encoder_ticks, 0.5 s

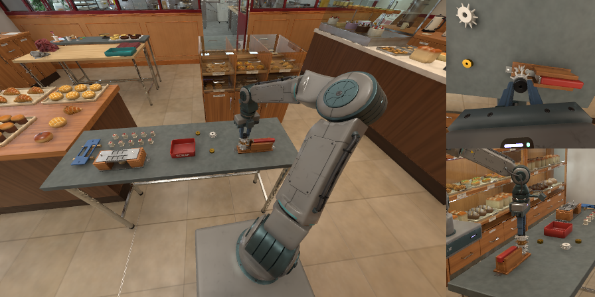R joints 51 37 62 102 -36 64 -167, 546 -61 116, 0 0 -100, 18 -98 0, 28. Torso joints 466. Base. Camera 1 138 636, 66 -11 -74, -16 -99 0
2631,2468,2750,3212,1636,2771,145,28,466,0,0,2048

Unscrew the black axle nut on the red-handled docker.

2630,2468,2749,3213,1635,2770,145,43,466,0,0,2048
